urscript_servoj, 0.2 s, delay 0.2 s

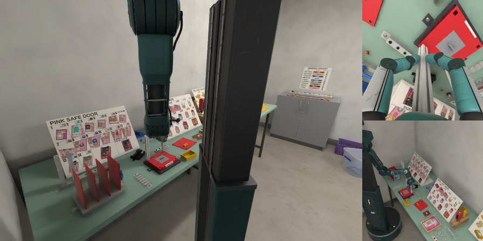R joints 84 15 84 -26 -69 -136, 81 -443 113, 1 0 -100, 57 82 0, 13, tips 0 -13 152, 13 8 152, -14 8 152. Torso joints 822. Base. Camera 59 439 559, -9 -93 -35, -100 9 1
servoj([1.4663, 0.2621, 1.4720, -0.4610, -1.2049, -2.3785])
rq_move(232)
set_thumb([0.000, -0.013, 0.152])
set_index([0.013, 0.008, 0.152])
set_middle([-0.014, 0.008, 0.152])
set_torso([0.822])
set_base([0.000, 0.000, 0.0000])

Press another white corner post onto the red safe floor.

servoj([1.4672, 0.2641, 1.4422, -0.4672, -1.1842, -2.3632])
rq_move(255)
set_thumb([0.000, -0.002, 0.146])
set_index([-0.004, 0.001, 0.143])
set_middle([0.003, -0.002, 0.142])
set_base([0.000, 0.000, 0.0001])
